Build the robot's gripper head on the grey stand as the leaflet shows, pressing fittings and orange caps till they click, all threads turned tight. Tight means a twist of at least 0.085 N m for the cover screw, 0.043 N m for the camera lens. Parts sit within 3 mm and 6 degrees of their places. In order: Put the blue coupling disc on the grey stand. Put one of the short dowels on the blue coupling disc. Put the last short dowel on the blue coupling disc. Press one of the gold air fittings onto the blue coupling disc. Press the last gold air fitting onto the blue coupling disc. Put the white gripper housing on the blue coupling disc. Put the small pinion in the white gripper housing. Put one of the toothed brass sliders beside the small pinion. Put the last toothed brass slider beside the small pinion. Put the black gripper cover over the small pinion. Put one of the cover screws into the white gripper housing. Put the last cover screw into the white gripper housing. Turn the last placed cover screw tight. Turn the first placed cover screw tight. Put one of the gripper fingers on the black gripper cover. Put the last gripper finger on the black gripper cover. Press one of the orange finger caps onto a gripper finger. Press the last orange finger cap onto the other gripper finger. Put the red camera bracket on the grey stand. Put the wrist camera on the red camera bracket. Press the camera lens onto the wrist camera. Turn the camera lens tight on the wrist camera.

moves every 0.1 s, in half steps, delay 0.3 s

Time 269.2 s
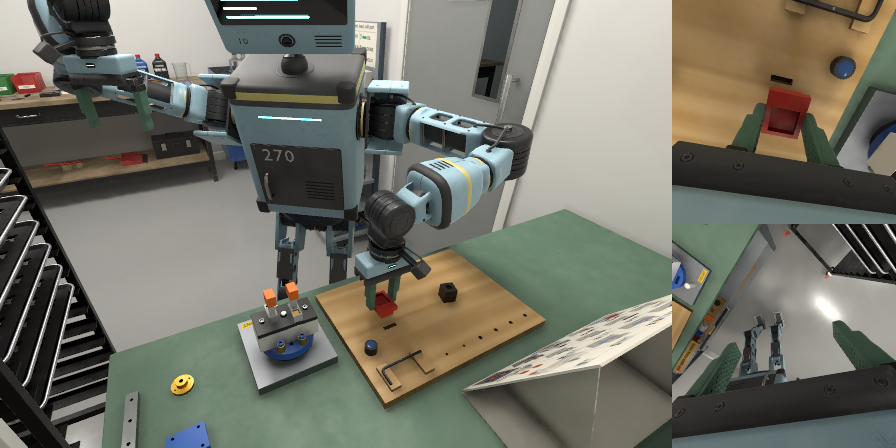C532 R395548425500600500402500519110e348530475 L525630388501600500411501454043e589563429

L412438498500502500500e431466465
L413440497e427468469
L411440495500502500500e426468474
L410440497
L409446498500502500500
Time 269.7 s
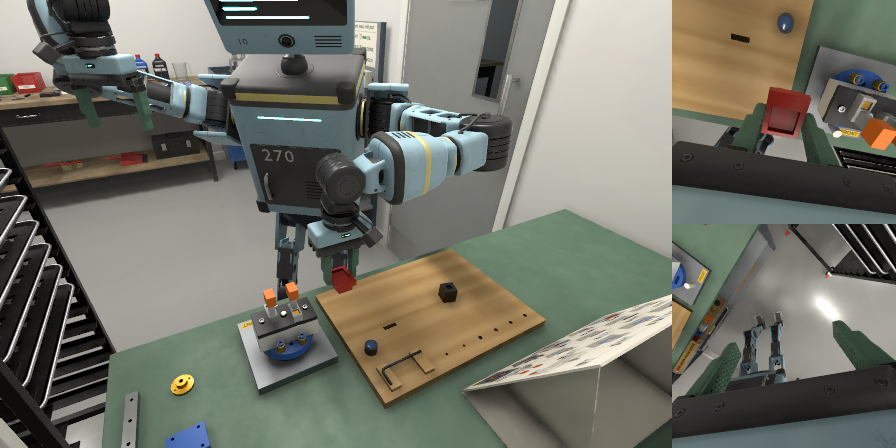C532 R394549425500600500402500519110e348531475 L502613387501600500410501456043e573555419

L410450497
L422484499
L437524498
L466568498
L488594498
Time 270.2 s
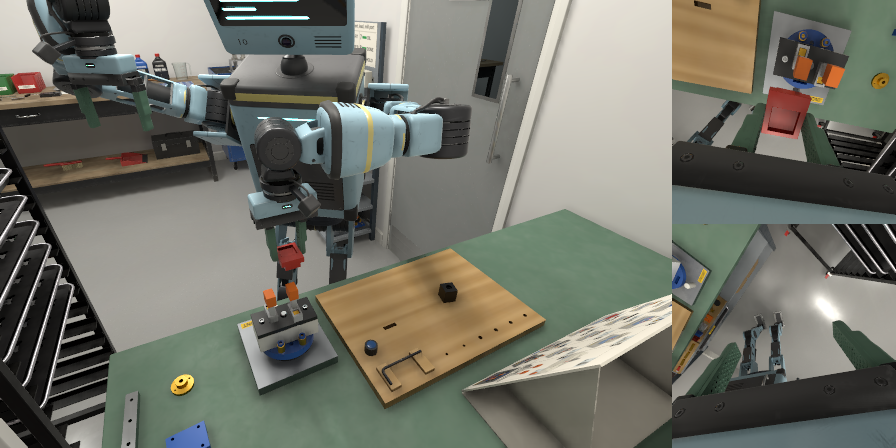C532 R394549425500600500402500519110e348531475 L477598386501600500410501457043e551547413

L500600500
L503592500e500540497
L500574500
L500552500
L502528501
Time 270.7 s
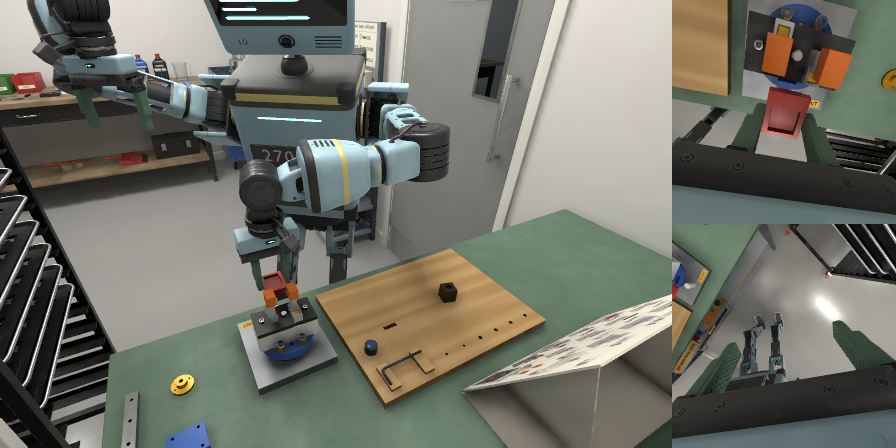C532 R395549425500600500402500519110e348531475 L471619386501600500410501457043e542556411

L501508498
L500500500
hold
hold
hold
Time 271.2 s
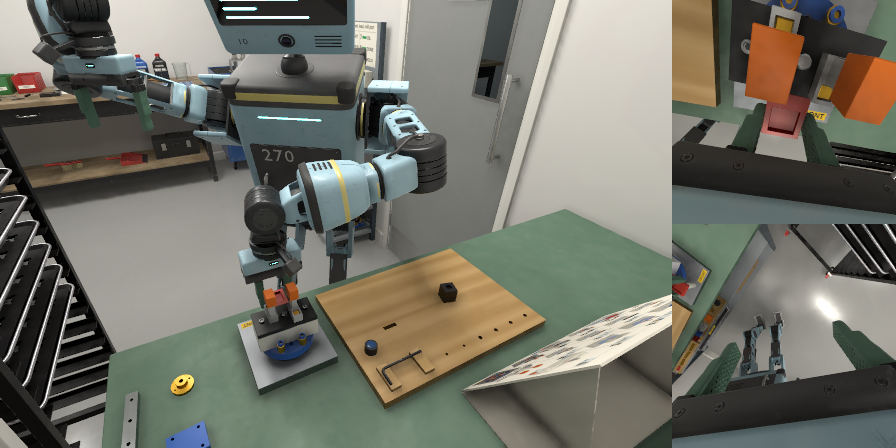C532 R395549425500600500402500519110e348530475 L471629385501600500410501457043e542562411

L501504498500502500500
L500506497499502502500
L500508497
L500508500
L500508500
L500508500
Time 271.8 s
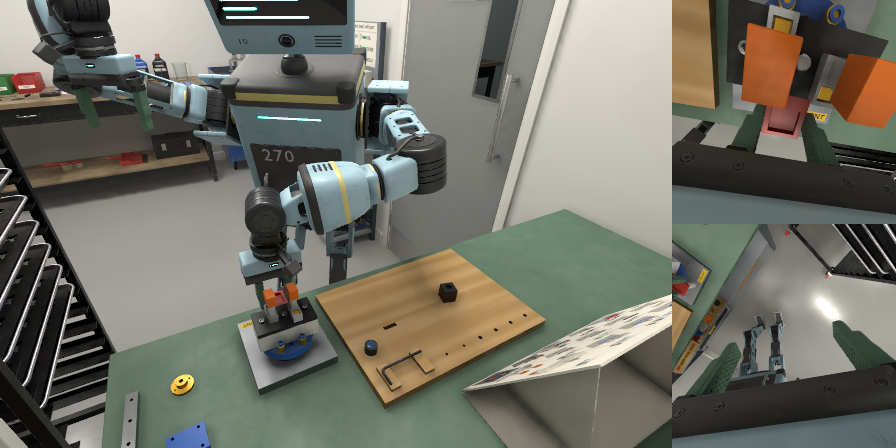C532 R394549425500600500402500519110e348531475 L471630385500600499409500458043e542562410

L500508500500498500500
L498510499500496500500
L497512497500496500500
L497510497
L498508496
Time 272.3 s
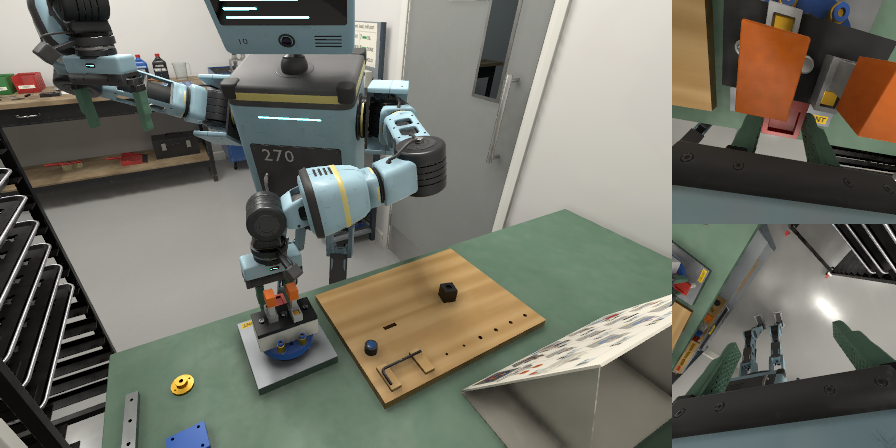C532 R395549425500600500402500519110e348530475 L471632385500600499410500457043e542564410

L500506497
L498504499
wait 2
L498504499500498500510
L498504499500498500507
hold
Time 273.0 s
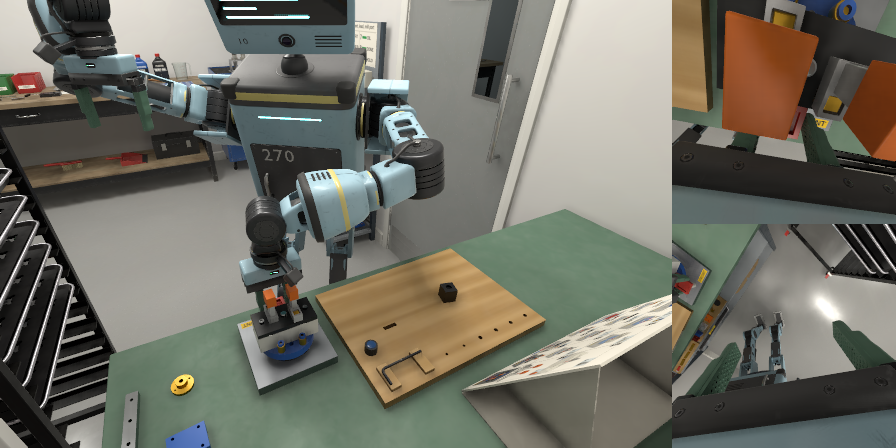C532 R395549425500600500402500519110e348530475 L471634385501600500410500456043e541565410

hold
L500484500
L501462498
L512442502500502500500
L531432507500504500500
